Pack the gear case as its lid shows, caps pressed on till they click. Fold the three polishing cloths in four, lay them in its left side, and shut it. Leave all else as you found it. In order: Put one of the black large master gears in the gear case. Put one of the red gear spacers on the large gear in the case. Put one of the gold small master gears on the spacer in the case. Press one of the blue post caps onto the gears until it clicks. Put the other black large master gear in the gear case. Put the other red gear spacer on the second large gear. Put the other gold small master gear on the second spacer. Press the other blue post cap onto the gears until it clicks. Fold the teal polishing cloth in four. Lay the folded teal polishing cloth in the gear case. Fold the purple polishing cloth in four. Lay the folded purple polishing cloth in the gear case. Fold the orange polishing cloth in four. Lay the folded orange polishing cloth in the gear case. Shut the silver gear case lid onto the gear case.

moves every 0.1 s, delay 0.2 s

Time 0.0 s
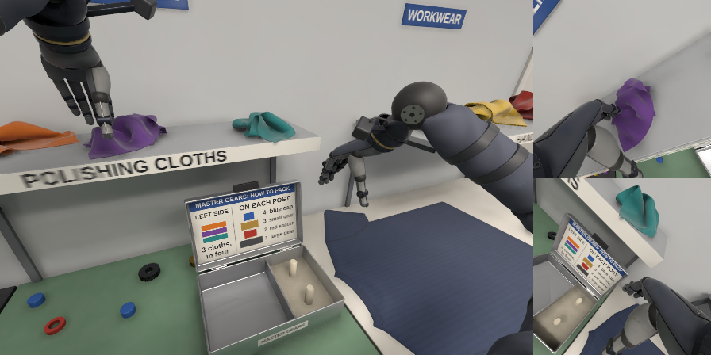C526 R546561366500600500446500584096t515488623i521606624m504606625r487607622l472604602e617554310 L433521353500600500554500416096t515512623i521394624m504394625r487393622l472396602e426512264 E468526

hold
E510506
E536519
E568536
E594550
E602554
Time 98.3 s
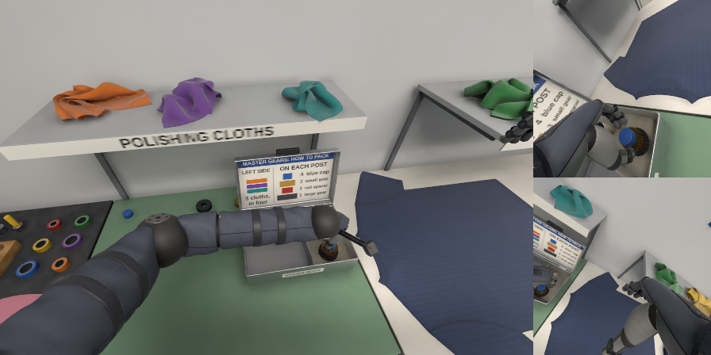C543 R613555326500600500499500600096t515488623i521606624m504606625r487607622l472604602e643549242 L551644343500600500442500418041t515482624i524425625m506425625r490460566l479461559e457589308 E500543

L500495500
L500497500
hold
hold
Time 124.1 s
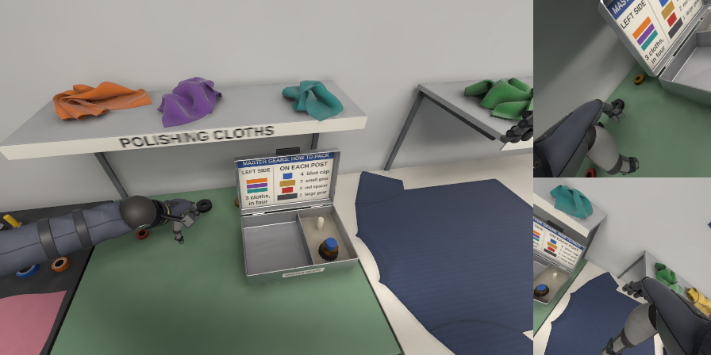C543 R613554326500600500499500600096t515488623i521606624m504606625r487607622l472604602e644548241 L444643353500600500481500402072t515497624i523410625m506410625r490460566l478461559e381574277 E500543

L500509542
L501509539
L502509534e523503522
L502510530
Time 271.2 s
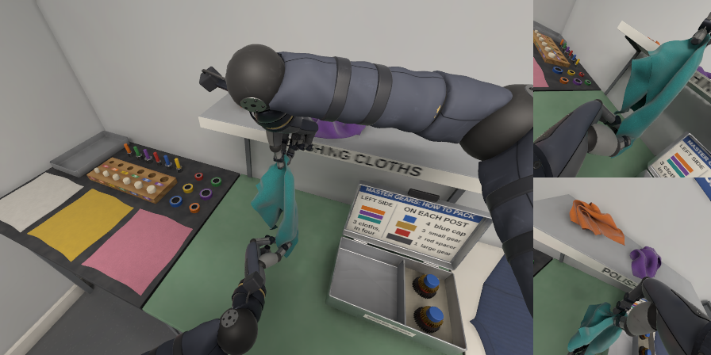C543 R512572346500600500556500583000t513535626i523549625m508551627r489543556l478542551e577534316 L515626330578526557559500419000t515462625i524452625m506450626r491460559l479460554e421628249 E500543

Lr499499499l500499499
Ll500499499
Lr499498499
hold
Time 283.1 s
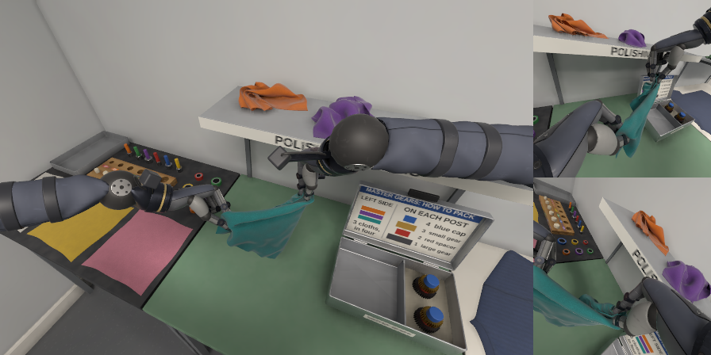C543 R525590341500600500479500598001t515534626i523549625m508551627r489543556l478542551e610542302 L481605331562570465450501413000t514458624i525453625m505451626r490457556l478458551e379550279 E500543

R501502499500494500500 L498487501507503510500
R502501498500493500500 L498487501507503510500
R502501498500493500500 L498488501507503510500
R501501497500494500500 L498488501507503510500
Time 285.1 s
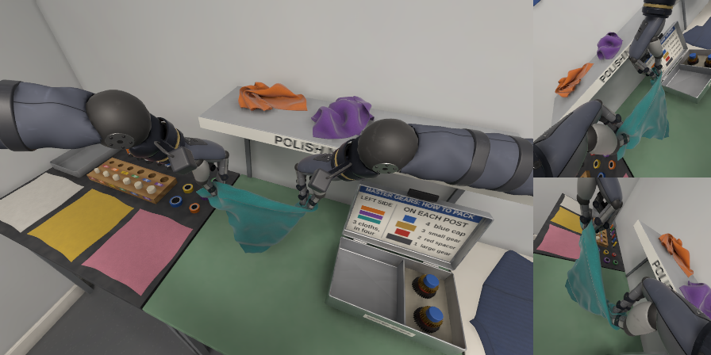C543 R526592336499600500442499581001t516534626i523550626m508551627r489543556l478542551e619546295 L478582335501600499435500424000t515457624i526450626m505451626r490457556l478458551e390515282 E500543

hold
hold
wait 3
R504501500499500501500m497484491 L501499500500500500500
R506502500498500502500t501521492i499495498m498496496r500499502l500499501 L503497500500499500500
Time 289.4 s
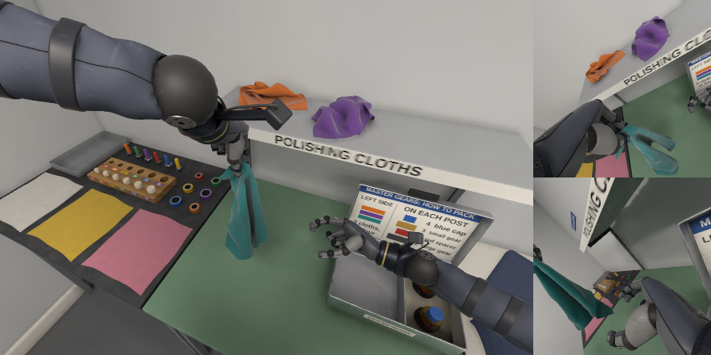C543 R536624331403519488488500599060t515509625i524584625m506584625r490540566l479539559e629595250 L490572338500600500484500401000t515457624i525451625m505452626r490457556l478458551e413497287 E500543

hold
hold
hold
hold
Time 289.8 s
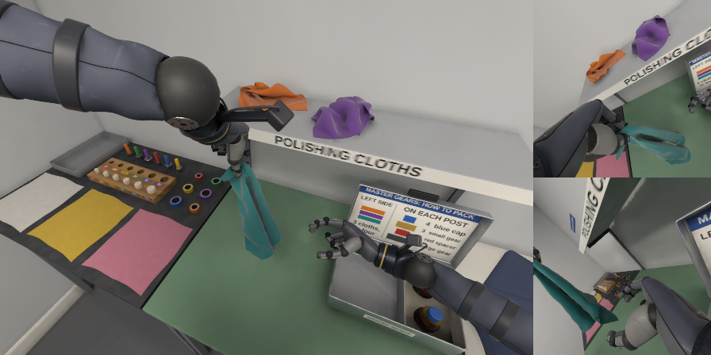C543 R536625332402517489489500599060t515509625i524584625m506584625r490540566l479539559e629597249 L490572338500600500484500401000t515457624i525451625m505452626r490457556l478458551e414497287 E500543

hold
hold
hold
hold
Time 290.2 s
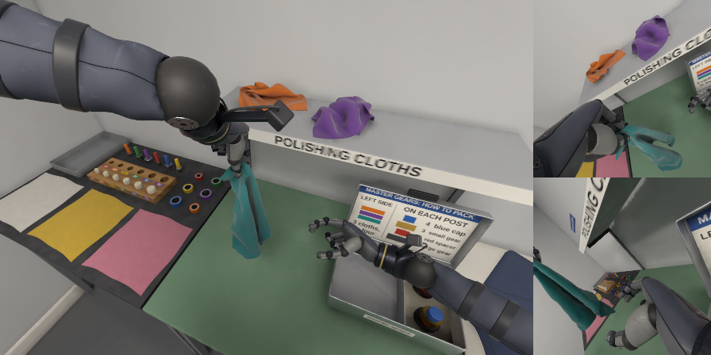C543 R536625332402517489489500599060t515509625i524584625m506584625r490540566l479539559e628597250 L490572338500600500484500401000t515457624i525451625m505452626r490457556l478458551e413497287 E500543

hold
hold
hold
hold
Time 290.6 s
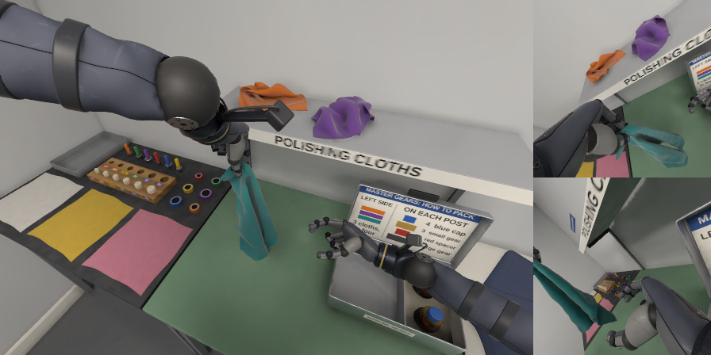C543 R536625332402517489489500599060t515509625i524584625m506584625r490540566l479539559e629597250 L490572338500600500484500401000t515457624i525451625m505452626r490457556l478458551e413497287 E500543

hold
hold
hold
hold
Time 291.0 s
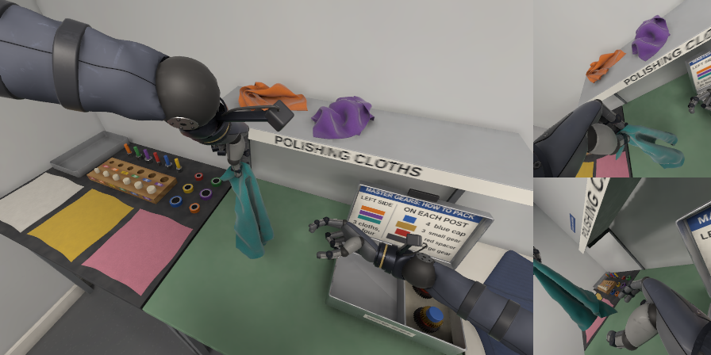C543 R536625332402517489489500599060t515509625i524584625m506584625r490540566l479539559e629597250 L490572338500600500484500401000t515457624i525451625m505452626r490457556l478458551e413497287 E500543

hold
hold
hold
hold
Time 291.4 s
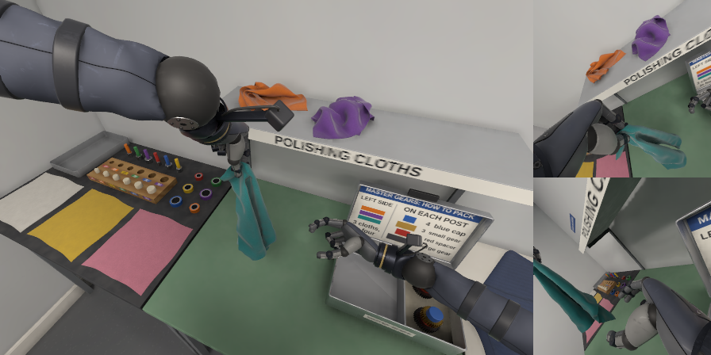C543 R536625332402517489489500599060t515509625i524584625m506584625r490540566l479539559e628597250 L490572338500600500484500401000t515457624i525451625m505452626r490457556l478458551e413497287 E500543

hold
hold
hold
hold
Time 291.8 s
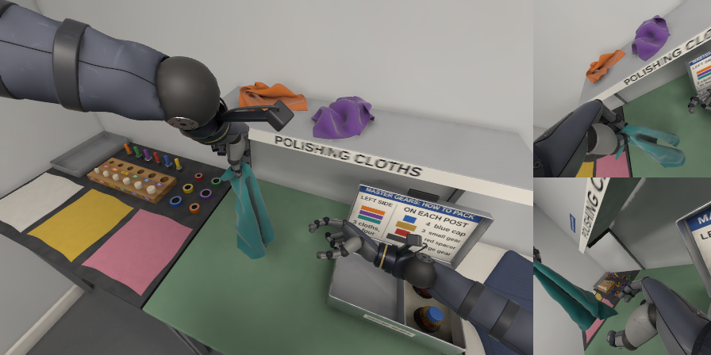C543 R536625332402517489489500599060t515509625i524584625m506584625r490540566l479539559e628597250 L490572338500600500484500401000t515457624i525451625m505452626r490457556l478458551e413497287 E500543

hold
hold
hold
hold
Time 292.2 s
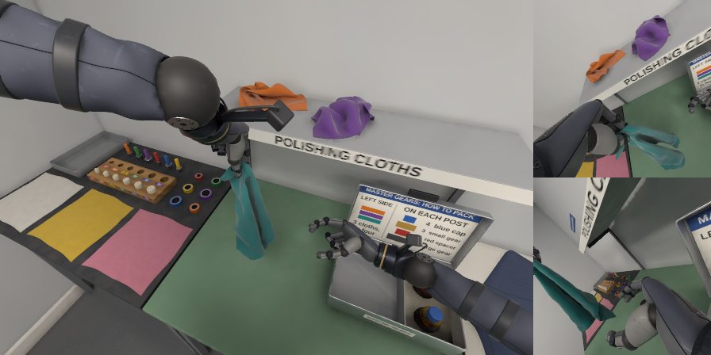C543 R536625332402517489489500599060t515509625i524584625m506584625r490540566l479539559e629597250 L490572338500600500484500401000t515457624i525451625m505452626r490457556l478458551e413497287 E500543

hold
hold
hold
hold
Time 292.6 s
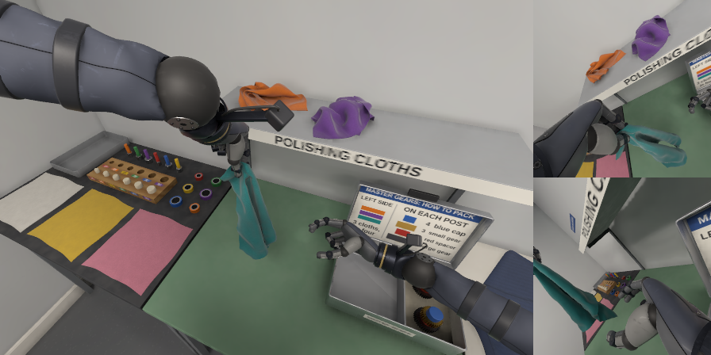C543 R536625332402517489489500599060t515509625i524584625m506584625r490540566l479539559e628597250 L490572338500600500484500401000t515457624i525451625m505452626r490457556l478458551e413497287 E500543

hold
hold
hold
hold
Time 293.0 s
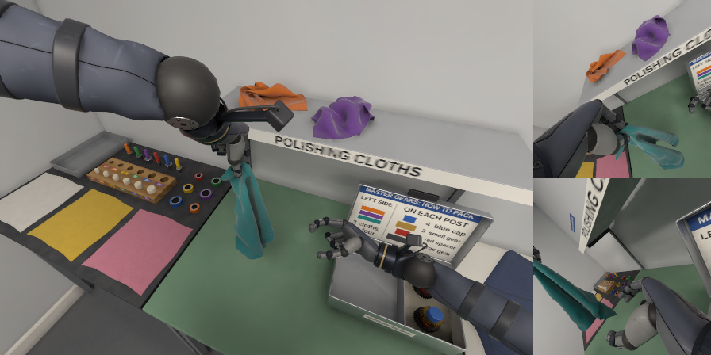C543 R536625332402517489489500599060t515509625i524584625m506584625r490540566l479539559e629597250 L490572338500600500484500401000t515457624i525451625m505452626r490457556l478458551e413497287 E500543

hold
hold
hold
hold
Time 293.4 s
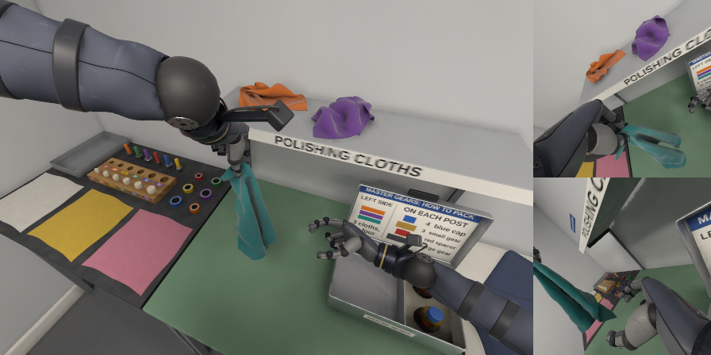C543 R536625332402517489489500599060t515509625i524584625m506584625r490540566l479539559e629597250 L490572338500600500484500401000t515457624i525451625m505452626r490457556l478458551e413497287 E500543

hold
hold
hold
hold
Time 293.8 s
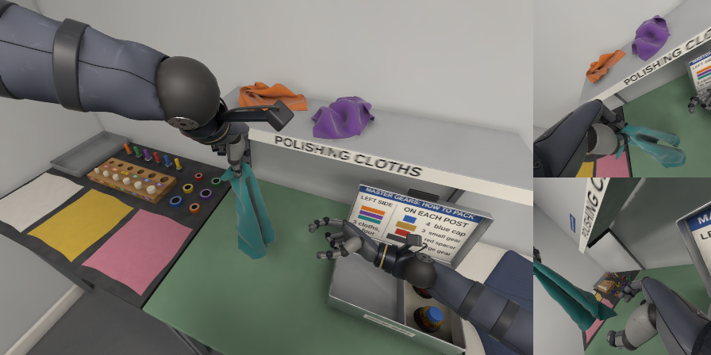C543 R536625332402517489489500599060t515509625i524584625m506584625r490540566l479539559e629597250 L490572338500600500484500401000t515457624i525451625m505452626r490457556l478458551e413497287 E500543

hold
hold
hold
hold
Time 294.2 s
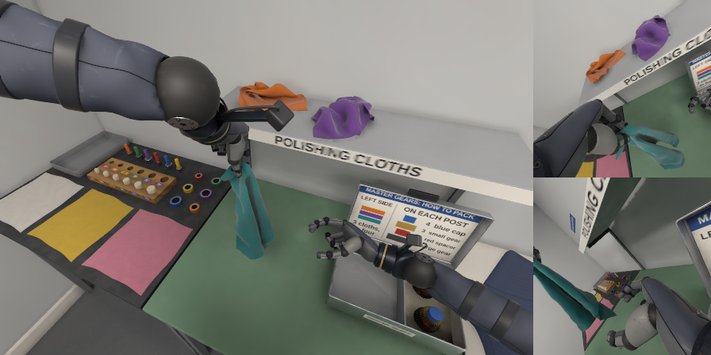C543 R536625332402517489489500599060t515509625i524584625m506584625r490540566l479539559e629597250 L490572338500600500484500401000t515457624i525451625m505452626r490457556l478458551e413497287 E500543

hold
hold
hold
hold
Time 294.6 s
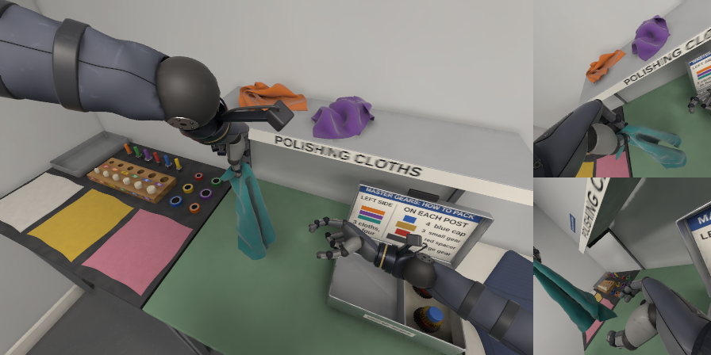C543 R536625332402517489489500599060t515509625i524584625m506584625r490540566l479539559e629597250 L490572338500600500484500401000t515457624i525451625m505452626r490457556l478458551e413497287 E500543

L500499499500502499500
L500499499500505499500
L500500499500508500500
L500500498500510500500
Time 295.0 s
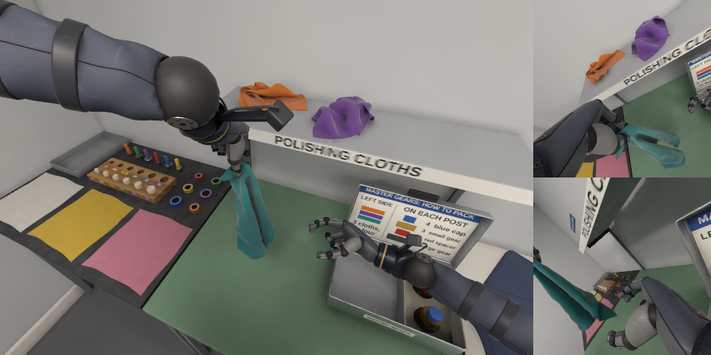C543 R536625331402517489489500599060t515509625i524584625m506584625r490540566l479539559e628597250 L490572338500600500483500401000t515457624i525451625m505452626r490457556l478458551e413498287 E500543

L501500498500512500500
L501500498500514500500e490507498
L501500498500516500500
L501499498501517500500
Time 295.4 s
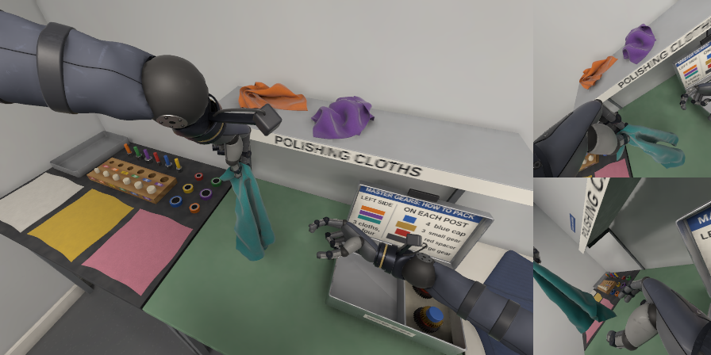C543 R536625332402517489489500599060t515509625i524584625m506584625r490540566l479539559e629597250 L490572337500600500469500405000t515457624i525451625m505451626r490457556l478458551e409500287 E500543

L501499497500518499500
L501500498500518499500
L501500498500518500500
L502500497500518500500e492511503
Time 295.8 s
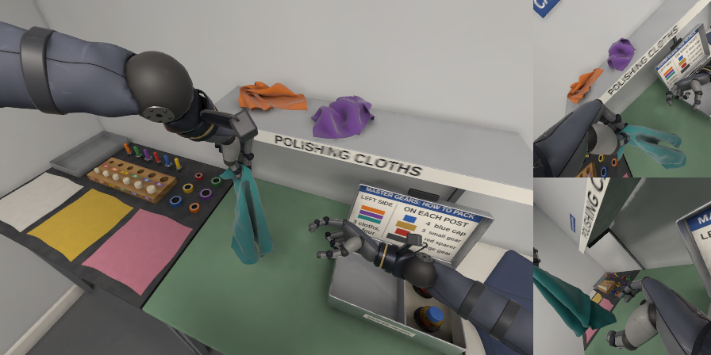C543 R536625332402517489489500599060t515509625i524584625m506584625r490540566l479539559e629597250 L491571336500600500446500416000t515457624i525451625m505451626r490457556l478458551e404505287 E500543

L502500498500518500500
L502500498500518500500
L501501498500518500500
L501500498500517500500
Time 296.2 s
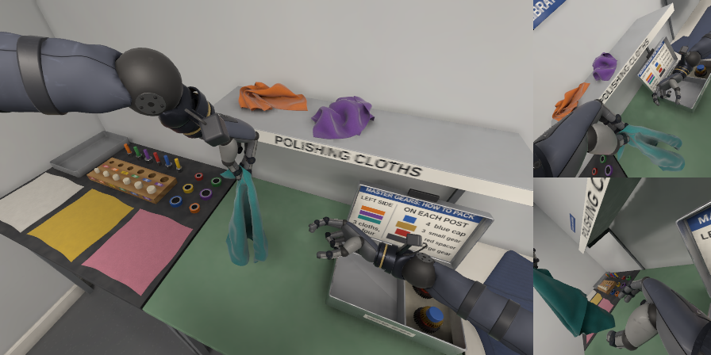C543 R536625332402517489489500599060t515509625i524584625m506584625r490540566l479539559e629597249 L491572335500600500427500431000t515457624i525451625m505451625r490457556l478458551e400511288 E500543

L502500498500518500500
L502500498500518500500
L502500498500518500500e501512507
L502500498500518500500
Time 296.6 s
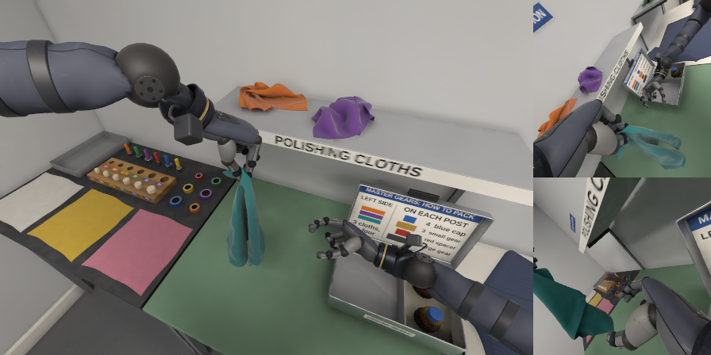C543 R536625332402517489489500599060t515509625i524584625m506584625r490540566l479539559e629597249 L492572334500600500412500453000t515457624i525452625m505451625r490457556l478458551e398518291 E500543

L502500498500518500500
L502500498500518500500
L502500498500518500500
L502500498499518500500
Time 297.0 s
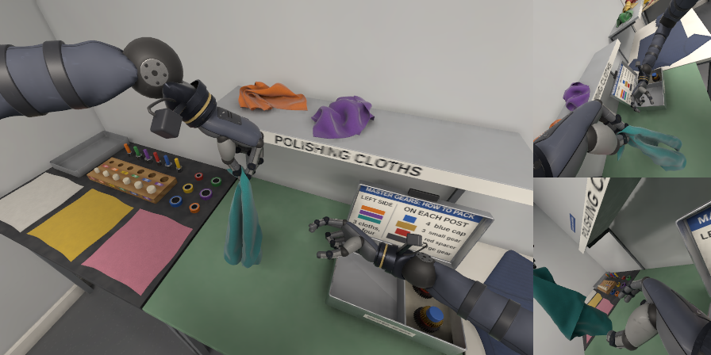C543 R536625332402517489489500599060t515509625i524584625m506584625r490540566l479539559e629597250 L493572334500600501402500482000t514457624i525452625m505451625r490457556l478458551e399523295 E500543

L502500498499518500500e509506509
L503500498500518500500
L503500498500517500500
L503500498500517500500
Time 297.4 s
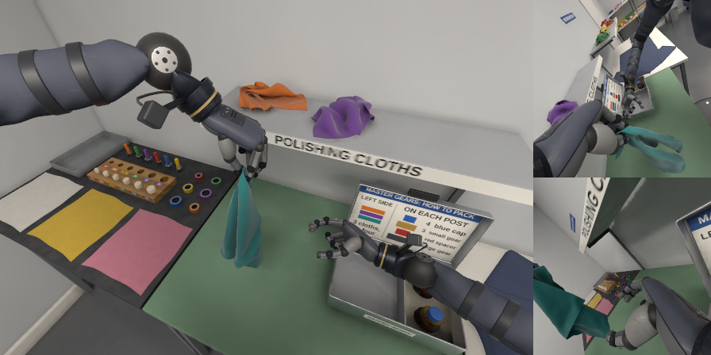C543 R536625332402517489489500599060t515509625i524584625m506584625r490540566l479539559e629597250 L494572333500600500400500510000t514456624i525452625m505451626r490457556l478458551e402528299 E500543

L502500498500518500500
L502500498500518500500
L503500498500516501500
L503500498500515501500e513500507
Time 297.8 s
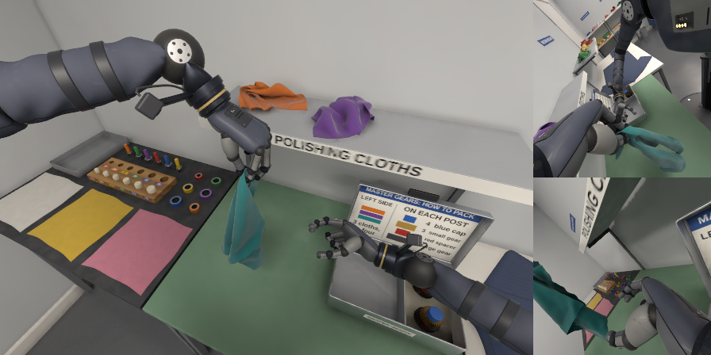C543 R536625332402517489489500599060t515509625i524584625m506584625r490540566l479539559e629597250 L495572332501600500405501532000t514456624i525452625m505451626r490457556l478458551e406531303 E500543

L502500498500514500500
L502500498500513500500
L502500499500512500500
L502499499500511500500
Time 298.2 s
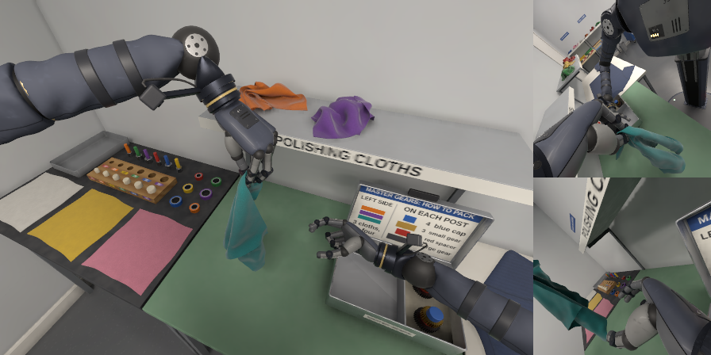C543 R536625332402517489489500599060t515509625i524584625m506584625r490540566l479539559e628597250 L496572331500600500417500556000t514456624i525453625m505451626r490457556l478458551e412532307 E500543

L501500499500510500500
L501500499500508501500
L501500499500507501500
L501500499500506500500
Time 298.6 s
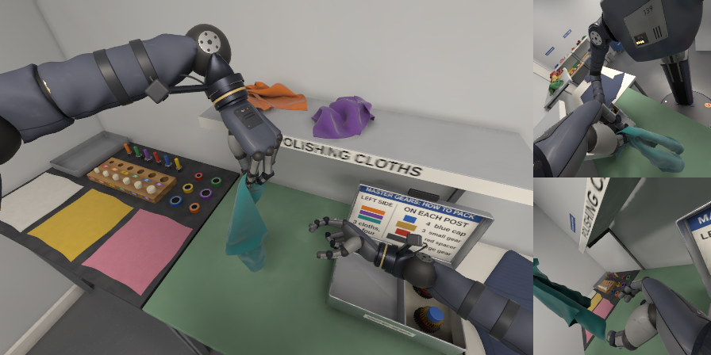C543 R536625331402517489489500599060t515509625i524584625m506584625r490540566l479539559e629597249 L497572331501600500428500570000t514456624i525453625m505451626r490457556l478458551e416534309 E500543

hold
hold
hold
hold
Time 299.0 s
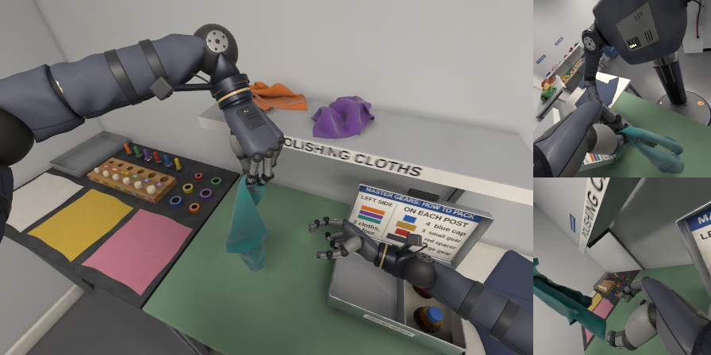C543 R536625332402517489489500599060t515509625i524584625m506584625r490540566l479539559e628597250 L497572330500600500434500575000t514456624i525453625m505451626r490457556l478458551e418534310 E500543

R496493501500498500500t500503500i500496500m500496500
R491486503500495500500t500511500i500488500m500488500e499498509
R487481504501493500500m500488500e498499513
R484480503500492500500t500502500i500499500m500499500e497498517
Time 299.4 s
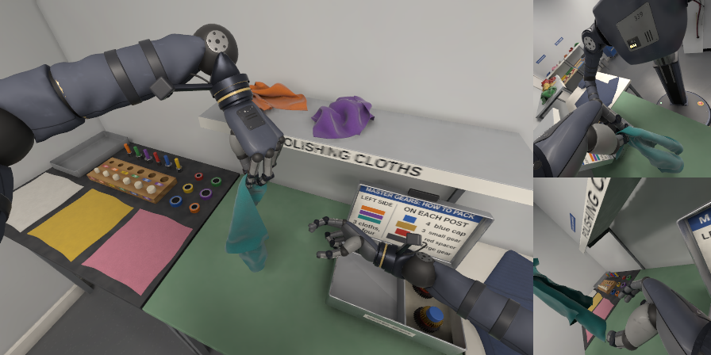C543 R535624332402517488488500599059t515510625i524583625m506584625r490540566l479539559e629596251 L497572330500600500434500575000t514456624i525453625m505451626r490457556l478458551e419534310 E500543

R482480502500491500500t500511498i499495499m500495499r500500499l500500499e496499518
R481481500500491500500t500501500i500499500m500499500r500500501l500500501e494501518 L500499500
R480484499500490500500t501510498i499493499m500493499r500500499l500500499e493501519
R480487498500490500500t500499500i500499500m500500501r500500501l500500501
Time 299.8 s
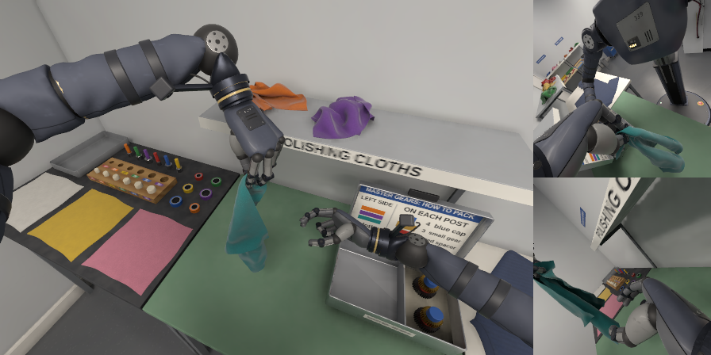C543 R529615332404517476476500597041t515519625i524575625m506575625r490540566l479539559e627596257 L497572330500600500434500575000t514456624i525453625m505451626r490457556l478458551e419534310 E500543

R480492497500492500500
R480496496500494500500
R480497494500495500500
R482499492500497500500
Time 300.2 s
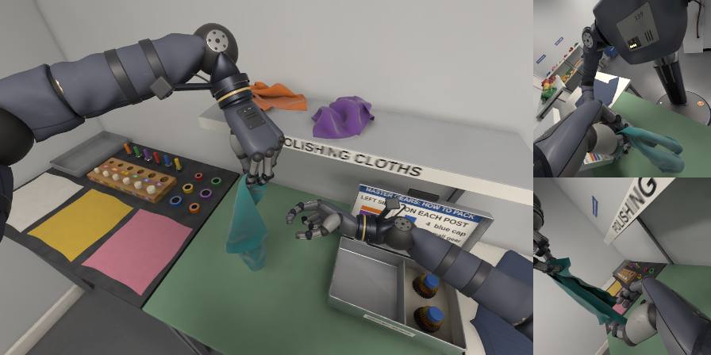C543 R521610331408517464464500593031t516524624i523570625m506571625r490540566l478539560e624597265 L497572330500600500434500575000t514456624i525453625m505451626r490457556l478458551e419534310 E500543

R484499491501498500500
R485499491500498500500
R488499493
R491500494500499499500
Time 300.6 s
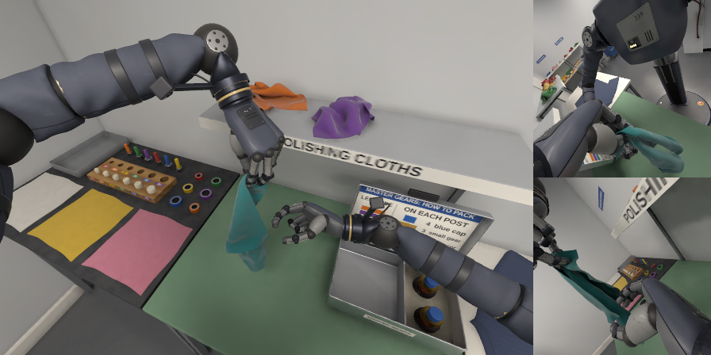C543 R513609328411517459458500591034t515522624i523571625m506572626r490540566l478539560e621598269 L497572330500600500434500575000t514456624i525453625m505451626r490457556l478458551e419534310 E500543

R493500494
R496500494
R497500494
R497500494
